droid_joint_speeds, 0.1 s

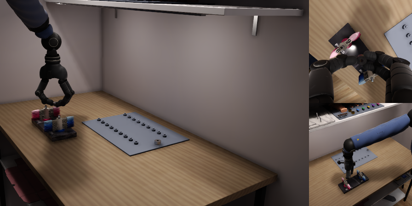R joints -16 136 7 115 -57 32 -146, 616 -531 97, 0 -1 -100, 19 -98 1, 13, tips 0 -19 158, 15 17 160, -15 16 160. Torso joints 416. Base. Camera -592 -1293 534, 92 26 -29, 28 -96 3

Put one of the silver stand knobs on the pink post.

[-0.17, -0.03, 0.35, 0.08, -0.10, -0.06, -0.78, 1.00, 0.000, 0.000, 0.000, 0.000, 0.000, 0.000, 0.000, 0.000, 0.000, -0.006, 0.000, 0.000, 0.00]
